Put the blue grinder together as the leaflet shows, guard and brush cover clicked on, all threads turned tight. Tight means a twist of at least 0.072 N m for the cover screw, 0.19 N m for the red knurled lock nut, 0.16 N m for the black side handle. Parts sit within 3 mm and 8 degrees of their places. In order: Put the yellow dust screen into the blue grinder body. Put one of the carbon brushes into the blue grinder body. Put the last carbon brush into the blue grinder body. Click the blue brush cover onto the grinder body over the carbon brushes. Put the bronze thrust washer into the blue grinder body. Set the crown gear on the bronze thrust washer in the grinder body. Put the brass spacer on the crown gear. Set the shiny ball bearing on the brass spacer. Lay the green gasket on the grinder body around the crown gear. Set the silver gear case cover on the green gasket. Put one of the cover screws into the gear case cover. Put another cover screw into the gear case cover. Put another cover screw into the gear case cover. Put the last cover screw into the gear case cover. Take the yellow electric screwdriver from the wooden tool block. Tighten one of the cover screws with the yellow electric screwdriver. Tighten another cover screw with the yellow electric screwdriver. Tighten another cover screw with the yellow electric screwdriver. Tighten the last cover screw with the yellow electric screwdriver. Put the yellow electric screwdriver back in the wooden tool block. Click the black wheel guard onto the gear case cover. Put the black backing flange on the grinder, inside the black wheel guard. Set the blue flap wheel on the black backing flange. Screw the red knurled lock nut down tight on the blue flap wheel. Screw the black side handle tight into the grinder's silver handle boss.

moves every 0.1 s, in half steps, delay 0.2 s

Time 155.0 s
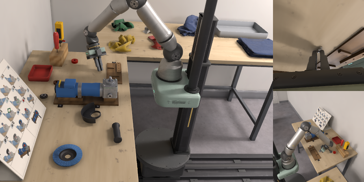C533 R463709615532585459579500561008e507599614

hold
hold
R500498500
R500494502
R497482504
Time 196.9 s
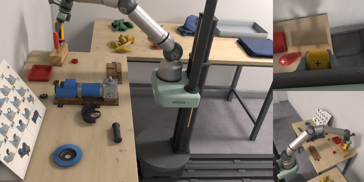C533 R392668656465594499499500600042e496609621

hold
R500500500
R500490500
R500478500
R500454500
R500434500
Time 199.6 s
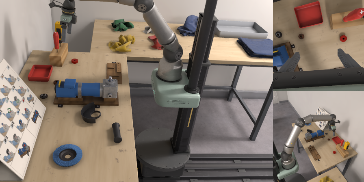C533 R419654599489599500506501600101e516596596

R544530408499504484500e505514458
R546530408499504484500
R546532410499506482500
R544532408501506482500
R544532408501504484500
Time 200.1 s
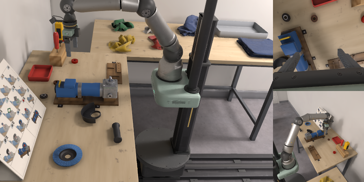C533 R432662573505600499510500599101e518599586

R546534410499504484500
R543536412499504484500
R544536410501504484500
R543538412500504486500e497536457
R543540414500504486500
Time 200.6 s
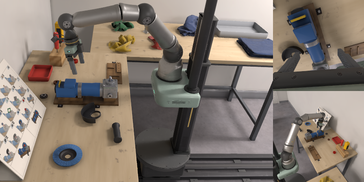C533 R444671548522598499515498599101e517606576

R543540412500502486500
R543542412500502488500
R543544416500504488500
R540544420500504490500
R537544427499502492500
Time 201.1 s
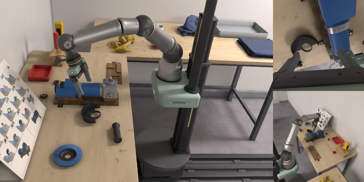C533 R457683523535594499518494598101e516617565

R529536446
R518526465
R509512483
R503504494
hold
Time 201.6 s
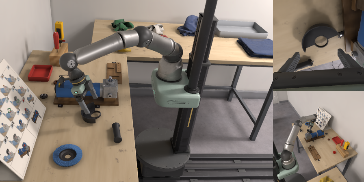C533 R465693506540592499519493598101e516626557

hold
R504518501500500498500
R508540499
R512556498e509510485
R514560500e511512482
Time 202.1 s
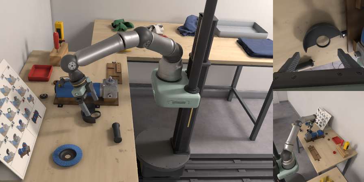C533 R466695505541591499519493598101e516627557

R510546500
R504524501
R502510500
hold
hold
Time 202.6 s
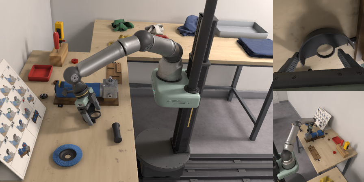C533 R469708505541591499519493598101e517629554

R500500500500500500460
R500500500500500500460
R500500500500500500460
R500500500500500500490
R500500500500500500490
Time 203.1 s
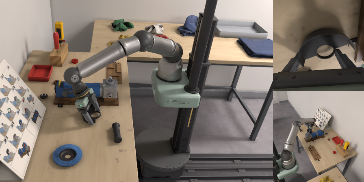C533 R469708505541591499519493598088e518629554

R500500500500500500490
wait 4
R498488502
R495474503
R496448510500502502500
R501426518499502504500
R507412532499502508500
R513408543500504510500
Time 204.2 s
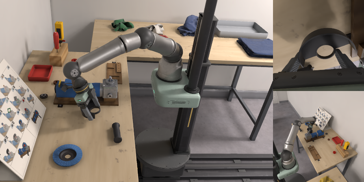C533 R468700507540592498520493598088e518626555

R519410556500504510500
R524418565498504510500
R530428572498504510500e564422555
R533440579500504512500e567426560
R537460583500504510500e560434567
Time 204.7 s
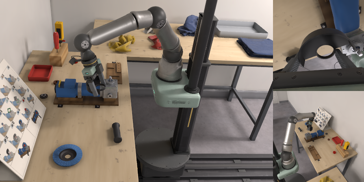C533 R473676521531595495524497597088e530605567

R535480581499502508500
R525506557
R513522531
R504518511502502500500
hold
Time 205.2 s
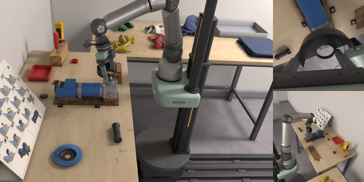C533 R482671540524597493526500596088e545588584

hold
hold
hold
R500514498502498502500
R502526498501498504500
R502528498
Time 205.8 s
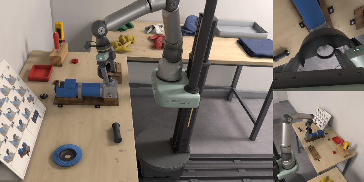C533 R482672541524597493527500596088e545588584

R500524500
R500520500
R500514500
R500510502
R500510502
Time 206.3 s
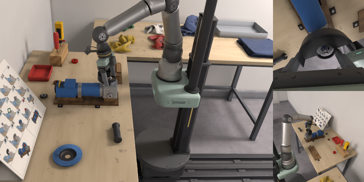C533 R483679541522597494526500596088e545589582

R500506500
hold
hold
R498504500
R498502500
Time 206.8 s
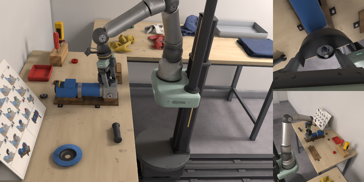C533 R483681541522597495526499596088e545589582

hold
R500502498
hold
R502502500
hold
R502502502
R500502502
hold
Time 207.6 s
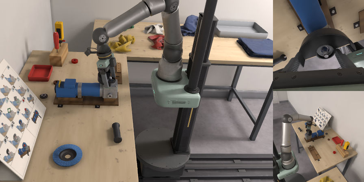C533 R483681541522597494526500597088e545589582

R498502502
R498502500
R498504500
R500502500
hold
hold
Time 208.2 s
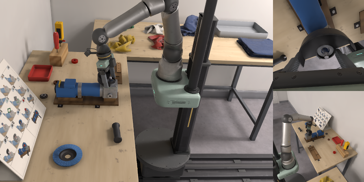C533 R482681541522597494526500596088e544589582

R500504500
R500508500
R500512500
R500514500
R500520500
R500524500
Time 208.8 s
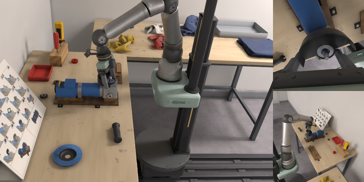C533 R483682541523597495526499596088e544590581

R500526500
R500530500
hold
hold
R500514500
R500502500
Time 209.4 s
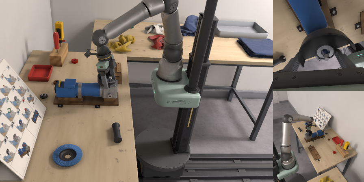C533 R482683541522597494526500597088e544590581

R500496500
R500494500
hold
hold
R500494500500500500511
hold
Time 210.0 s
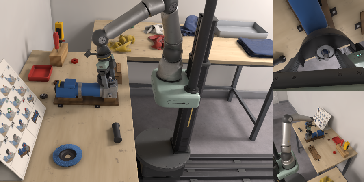C533 R482683541522597494526500597088e544590582

hold
hold
hold
R500500500
R500486500
R500464500e509494506
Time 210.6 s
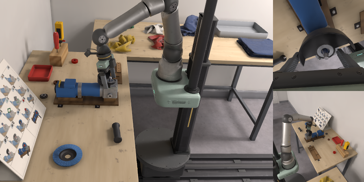C533 R482682541522597494526500597099e544589582

R500454500
R500460500
R500472502
hold
R500498500
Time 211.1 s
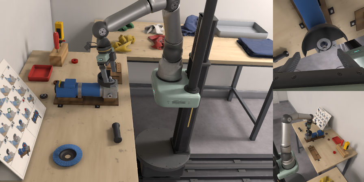C533 R482673541522597494526500597099e546588584

hold
hold
R479490503500502500500
R457478505498508500500
R434466507492518501500
R417456510488526502460
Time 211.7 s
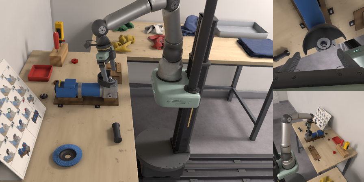C533 R481671541522597494527500596099e545588584

R407456513486532502460
R403458510484536499460
R401464510480538497483e440528494
R399470509478538496500
R399480507479540494500
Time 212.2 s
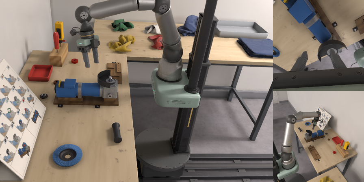C533 R458659544518596478551510586059e533592583

R397490509477542492500
R395504507475542490500
R398520505476542488500
R407540501474540484500
R417558498472538483500
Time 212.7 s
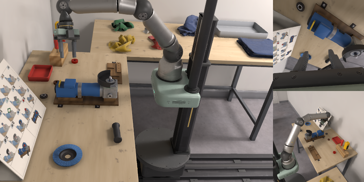C533 R429655546511587453580520556052e512604585

R428572496474536484500e445556511
R440582492475532482500
R453590490477528480500
R461592493477526482500
R471592491480522485500
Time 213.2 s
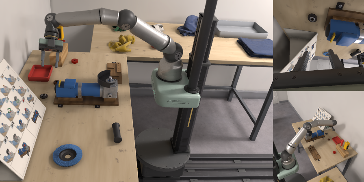C533 R407672546504572431597514521052e494620590

R479588490484518485500
R487568494489512490500e480538497
R493546495495506495500
R499524496
hold
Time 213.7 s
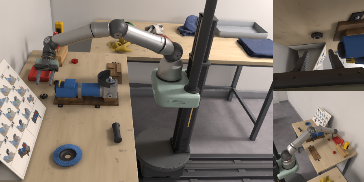C533 R399695544500559419600501501052e486633592

hold
hold
R502520490500500500493
R501538480
R501536480
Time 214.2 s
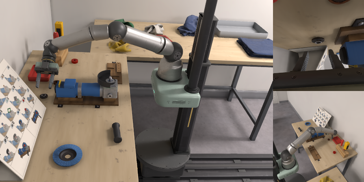C533 R399698543500558419600500500052e485635592

R500522488
R499518492
R499516492
R501508494
hold
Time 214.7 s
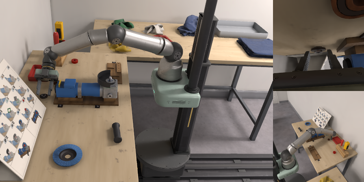C533 R399707539500558419600500500045e484639590

hold
R500500500500500500460
R500500500500500500460
R500500500500500500460
hold
hold
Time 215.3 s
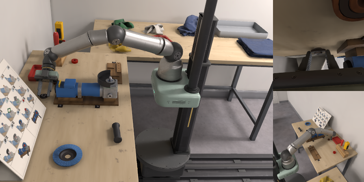C533 R399707539500558419600500500036e484640590

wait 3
R499490506
R500476510
R506452511
R513432508500498500500
R519414509500494500500e524454502
R525406510500494500500e526450500
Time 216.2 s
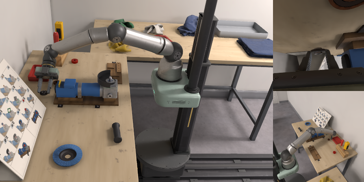C533 R400702540500558419600500500036e485636591

R533404510500494500500
R539404509500492500500
R549410508500492500500
R560416508502492498500
R572426508502492498500
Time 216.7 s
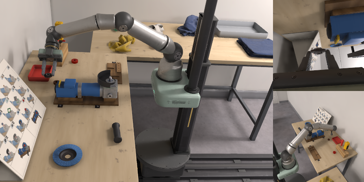C533 R408676543504558419600501505036e493620592

R582440506500490500500e565434499
R593456503500490500500
R599472502500490500500
R601488501500490500500
R604500499500492498500
